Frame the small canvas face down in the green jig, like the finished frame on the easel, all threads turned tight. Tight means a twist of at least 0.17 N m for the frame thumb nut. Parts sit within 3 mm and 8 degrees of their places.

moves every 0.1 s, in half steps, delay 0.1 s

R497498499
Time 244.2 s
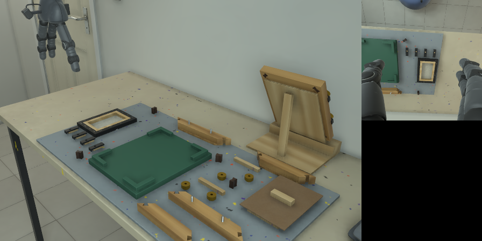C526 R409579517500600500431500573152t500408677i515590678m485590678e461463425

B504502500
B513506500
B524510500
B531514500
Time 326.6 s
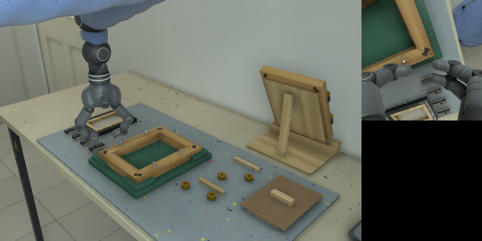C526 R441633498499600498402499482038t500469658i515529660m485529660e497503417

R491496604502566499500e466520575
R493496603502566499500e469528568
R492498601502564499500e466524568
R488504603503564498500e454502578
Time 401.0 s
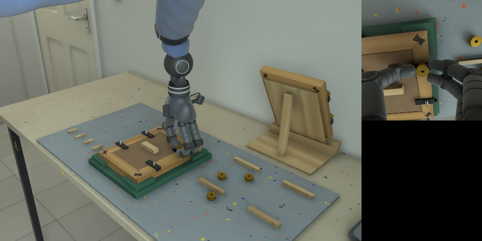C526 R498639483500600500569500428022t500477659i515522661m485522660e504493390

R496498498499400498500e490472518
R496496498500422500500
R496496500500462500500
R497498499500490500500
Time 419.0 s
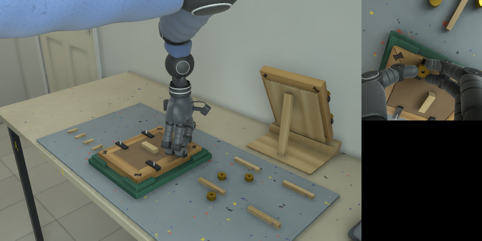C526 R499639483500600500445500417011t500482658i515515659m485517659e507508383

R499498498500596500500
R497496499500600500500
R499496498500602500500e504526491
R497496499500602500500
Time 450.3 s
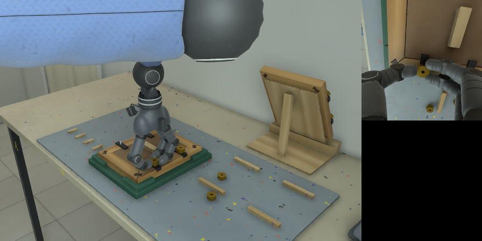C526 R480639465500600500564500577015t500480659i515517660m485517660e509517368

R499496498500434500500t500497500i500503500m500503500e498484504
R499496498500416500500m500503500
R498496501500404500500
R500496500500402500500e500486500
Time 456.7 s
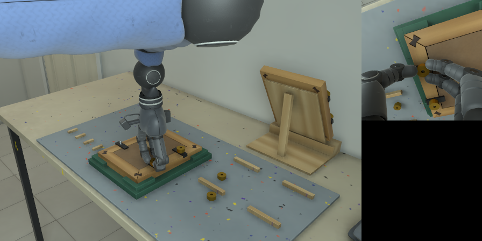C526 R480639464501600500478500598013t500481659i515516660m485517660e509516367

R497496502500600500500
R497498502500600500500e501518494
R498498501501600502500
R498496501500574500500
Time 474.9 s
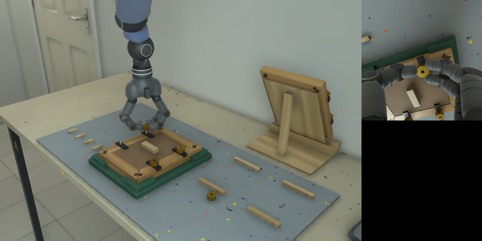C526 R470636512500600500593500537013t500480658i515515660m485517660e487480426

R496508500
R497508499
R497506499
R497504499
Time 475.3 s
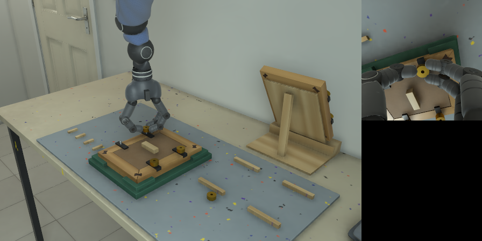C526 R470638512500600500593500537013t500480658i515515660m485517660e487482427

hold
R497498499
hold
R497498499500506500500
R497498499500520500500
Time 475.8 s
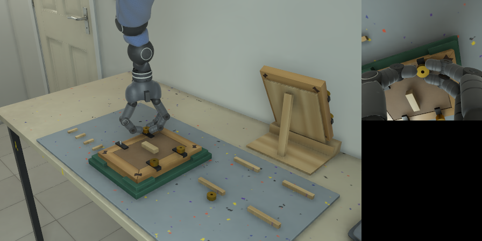C526 R470639512500600500593500537013t500480658i515515660m485517660e487482427

R498498501500540500500
R498498501500562500500
R498498501500580500500
R498500501500592500500
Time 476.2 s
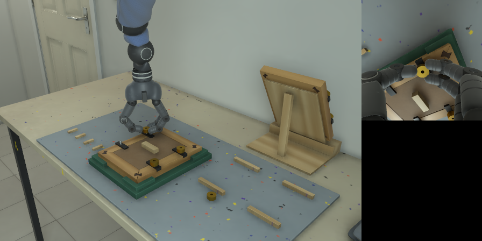C526 R470639512500600500600500503013t500480658i515515660m485517660e490487425

R498500501500600500500e516540488
R498498501500602500500
R498498501500602500500
R500498500500602500500
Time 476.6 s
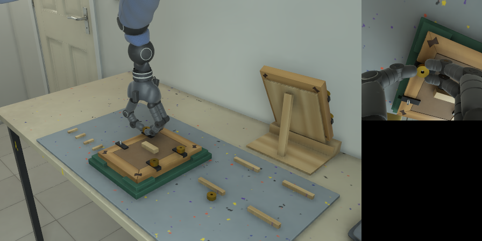C526 R470639512500600500582500443013t500480658i515515660m485517660e493493422

R499500498500602500500
R498500501500602500500e511538491
R498500501500602500500
R499498498500600500500
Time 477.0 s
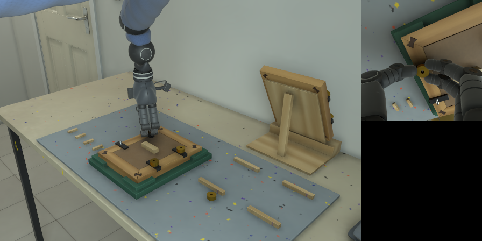C526 R471639512500600500522500402013t500480658i515515660m485517660e496501419

R499500498500600500500
R500500500500602500500e507536493
R499498498500602500500
R499498498500602500500
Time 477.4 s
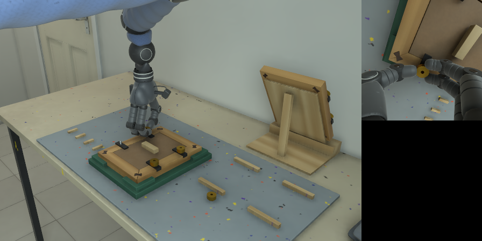C526 R471639512500600500442500419013t500480658i515515660m485517660e499510415

R499500498500602500500
R499500498500602500500e505532492
R497500499500602500500
R497498499500602500500
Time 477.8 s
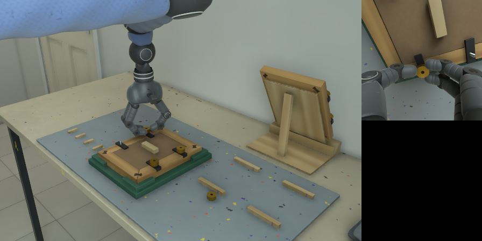C526 R471639512500600501404500471013t500480658i515515660m485517660e500515414

R497498499500602500500
R497500499500600500500e502526496
R497498499500600500500
R497498499500600500500
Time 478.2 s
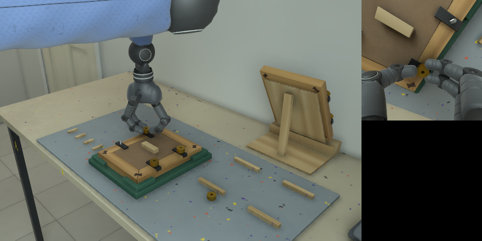C526 R471639511500600501414500551013t500480658i515515660m485517660e501522412

R497500499500598500500
R497500499500596500500e500524500
R497498499500596500500
R497498499500598500500
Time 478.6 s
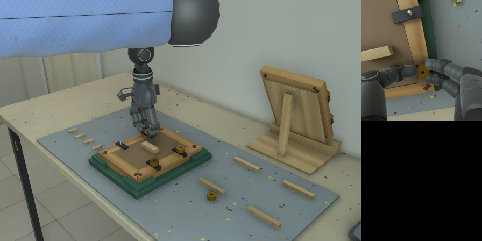C526 R470639511500600500461500592013t500480658i515515660m485517660e501527411

R496500500500598500500
R496500500500598500500e499522498
R496498500500596500500
R497498499500582500500
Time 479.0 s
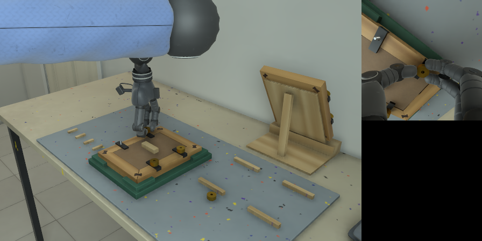C526 R470639511500600500540500592013t500480658i515515660m485517660e501532410

R497500499500546500500
hold
hold
R497496499500500500500
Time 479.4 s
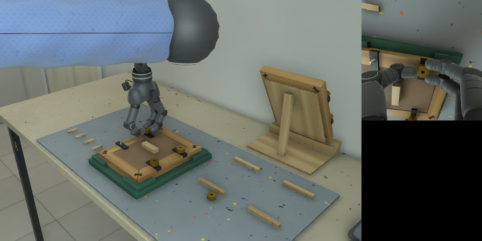C526 R470639511500600500565500576013t500480658i515515660m485517660e501534410

hold
R497498499
hold
hold
R497498499500494500500t500502499i500499499m500498499
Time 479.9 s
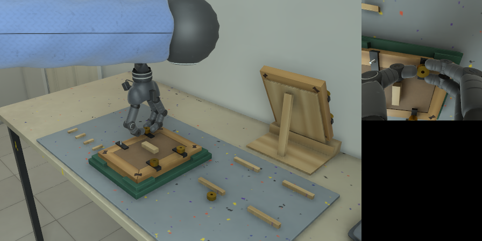C526 R470639511500600500565500576013t500480658i515515660m485517660e501534410

R497500499500488500500t500499500i500501500m500500501e499488503
R498500501500476500500t500498500i500502500m500502500e500470507
R498498501500462500500t500497500i500503500m500503500
R497498499500442500500t500497500m500503500
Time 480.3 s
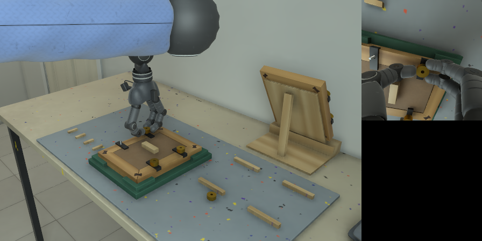C526 R470639511500600500556500583017t500478658i515517660m485518660e501531411

R499494498500422500500
R499496498500408500500t500501500i500501500
R498496501500402500500t500501500
R498496501500400500500
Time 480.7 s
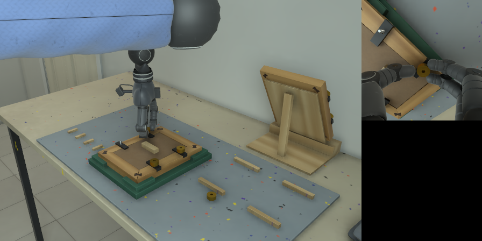C526 R471639511500600500500500600021t500477658i515520660m485520660e501527411

R498496501500398500500i500501500m500501500e499478506
R498496501500398500500
R498496501501400497500
R498498501501400497500i500501500e499472506
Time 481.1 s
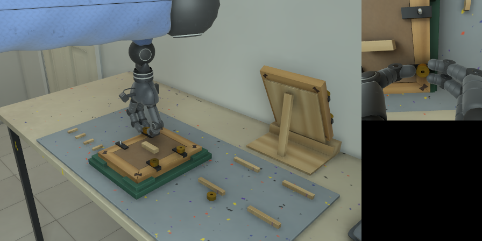C526 R471639511500600500433500574021t500477658i515521660m485521660e501523412

R498498501500400500500t500500501
R498496501498400501500
R498498501500400500500
R498496501499400498500e495472510
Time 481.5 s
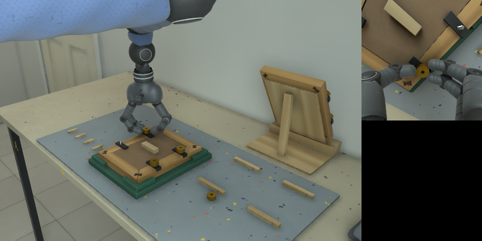C526 R471639512500600500400500509022t500477659i515521660m485521660e500517413

R497498502499400498500
R497496502500400500500e493470511
R497498502500400500500
R498494501500400500500
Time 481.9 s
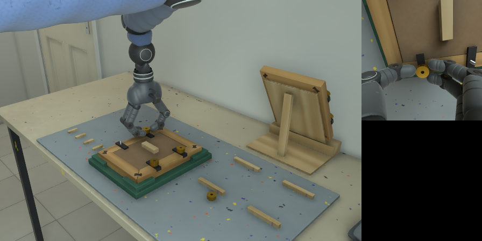C526 R471639512500600500420500440022t500477659i515521660m485521660e499510416

R496496500500400500500e491470512
R496496500502400499500
R497496502502400499500
R497498502499398498500
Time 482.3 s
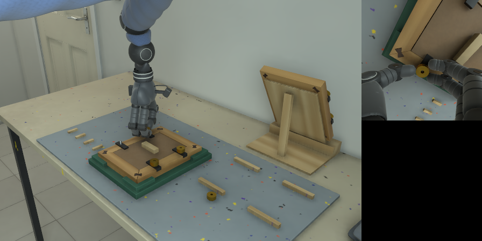C526 R471639512500600501481501402022t500477659i515521660m485521660e497503418

R496498500499396498500e485466518
R494498499500396500500
R496494500500396500500
R494496499500396500500e483462518
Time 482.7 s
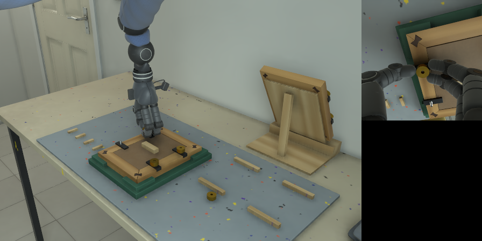C526 R470639512500600500562500421022t500477659i515521660m485521660e493494422

R496496498500396500500
R497496499499394498500
R497498499499394498500
R497496499500422500500
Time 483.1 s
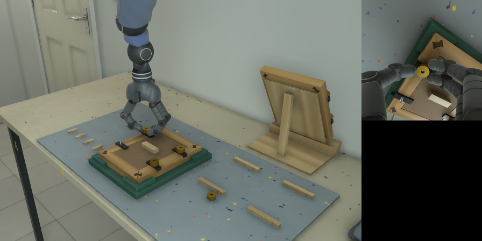C526 R470639512500600500599500487022t500477659i515521660m485521660e489485426

R497498499500464500500
hold
R497498499
R497496499t500501500i500499500m500499500
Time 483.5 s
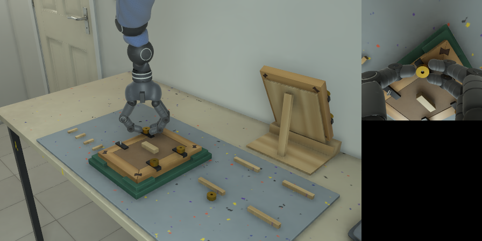C526 R470639512500600500600500503022t500477659i515521660m485521660e488484427

R497496499500502500500t500505500i500495500m500494500
R497496499500506500500e509518495
R497498499500510500500t500499500i500495500m500494500e516530488
R498498501500514500500t500498499i500498500m500500499e516532488
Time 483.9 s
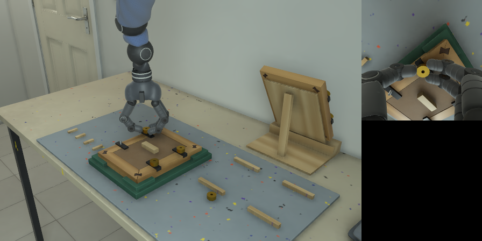C526 R470639512500600500600500500015t500480659i515518660m485518661e488485426

R498498501500520500500t500502498i500499499m500498498
R496498500500530500500t500505498i500499499m500497498
R496498500500550500500t500506498
R498496501500574500500t500504499
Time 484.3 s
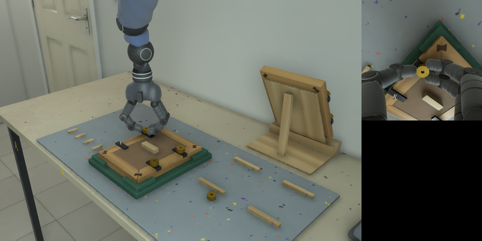C526 R470639512500600500597500476014t500480658i515516660m485517660e492490423

R498498501500592500500
R498498501500602500500t500503498i500498499m500496498
R500498500500604500500t500504498m500495498
R500498500500602500500i500497499e513538487
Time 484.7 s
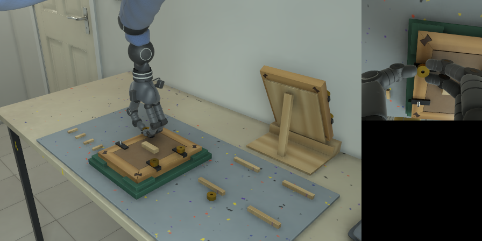C526 R470639512500600500565500424014t500480658i515516660m485517660e494497421

R498498501500600500500t500505498
R499498498500600500500m500495498
R499498498500600500500e510538489
R499496498500596500500e504516495
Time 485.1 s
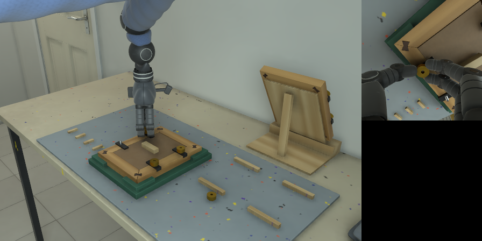C526 R471639512500600500487500401013t500480659i515516660m485517660e498506417

R497498499500590500500
R497498499500592500500
R497498499500596500500e506532494
R499498498500600500500
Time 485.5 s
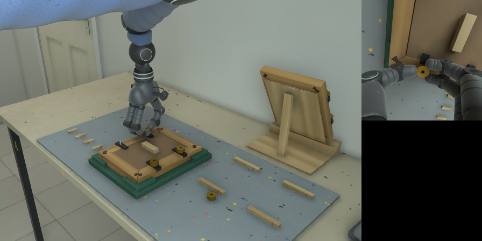C526 R471639512500600500434500425013t500480659i515516660m485517660e498509416

R499498498500600500500
R499498498500600500500e505532492
R497498499500600500500
R497498499500600500500
